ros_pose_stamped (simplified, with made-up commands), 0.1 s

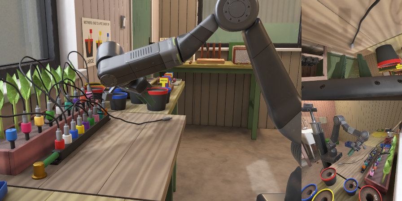R 506 -269 89, -50 -51 -70, 65 -75 8, 24. Base. Camera 522 716 314, -2 -98 -22, -100 2 0
pose: {position: {x: 0.5064, y: -0.2693, z: 0.0894}, orientation: {x: 0.869, y: 0.308, z: -0.349, w: 0.168}}
gripper: {position: 0.0242}
base: {forward: 0.0000, left: 0.0000, turn_left: 0.000}

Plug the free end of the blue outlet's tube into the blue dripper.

pose: {position: {x: 0.4882, y: -0.2925, z: 0.0660}, orientation: {x: 0.828, y: 0.341, z: -0.409, w: 0.177}}
base: {forward: 0.0002, left: 0.0001, turn_left: 0.000}
